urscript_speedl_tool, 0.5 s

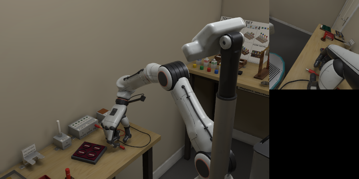R -94 987 1334, 19 96 -19, -69 -1 -72, 12, tips 24 43 154, 25 90 156, 9 62 105, -14 57 94, -31 55 85. Camera 1006, -1 46 89, 100 3 0

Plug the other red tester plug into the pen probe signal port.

speedl(in_tool([-0.006, 0.002, 0.021, 0.02, 0.00, 0.05]), a=5)
rq_move(234)
set_thumb([0.000, 0.000, 0.000])
set_index([0.000, 0.000, 0.000])
set_middle([0.000, 0.000, 0.000])
set_ring([0.000, 0.000, 0.000])
set_little([0.000, 0.000, 0.000])
